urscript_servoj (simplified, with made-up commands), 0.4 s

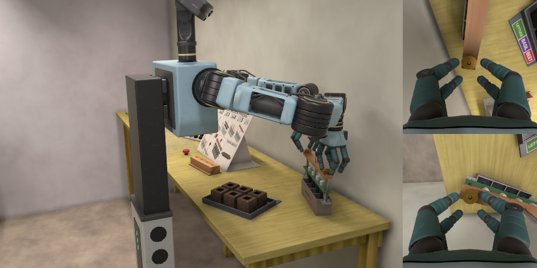R joints 70 57 -78 105 -102 88 138, 465 -252 181, 0 0 -100, 3 100 0, 36, tips 18 -26 131, 19 26 131, -19 22 130, -19 -22 130. L joints 81 5 -90 62 -98 85 -135, 534 -7 181, 0 0 -100, -98 21 0, 35, tips 19 26 131, 19 -26 131, -19 -22 130, -19 22 130. Torso joints 834. Base. Camera -352 -1272 622, 32 92 -24, 94 -34 -4
right: servoj([1.2159, 1.0009, -1.3544, 1.8331, -1.7800, 1.5396, 2.4133])
right: rq_move(173)
right: set_thumb([0.018, -0.026, 0.131])
right: set_index([0.019, 0.026, 0.131])
right: set_middle([-0.019, 0.022, 0.130])
right: set_ring([-0.019, -0.022, 0.130])
left: servoj([1.4169, 0.0954, -1.5624, 1.0888, -1.7048, 1.4906, -2.3557])
left: rq_move(174)
left: set_thumb([0.019, 0.026, 0.131])
left: set_index([0.019, -0.026, 0.131])
left: set_middle([-0.019, -0.022, 0.130])
left: set_ring([-0.019, 0.022, 0.130])
set_torso([0.834])
set_base([0.000, 0.000, 0.0000])

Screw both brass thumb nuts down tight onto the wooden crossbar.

right: servoj([1.2477, 0.9865, -1.3916, 1.8712, -1.7700, 1.5346, 1.5021])
right: rq_move(174)
right: set_thumb([0.018, -0.026, 0.130])
right: set_middle([-0.019, 0.026, 0.131])
right: set_ring([-0.019, -0.025, 0.131])
left: servoj([1.3790, 0.1225, -1.5068, 1.1821, -1.7607, 1.5316, -1.3599])
left: set_index([0.019, -0.027, 0.131])
left: set_middle([-0.019, -0.026, 0.131])
left: set_ring([-0.019, 0.026, 0.131])
set_torso([0.833])
set_base([0.000, 0.000, 0.0003])
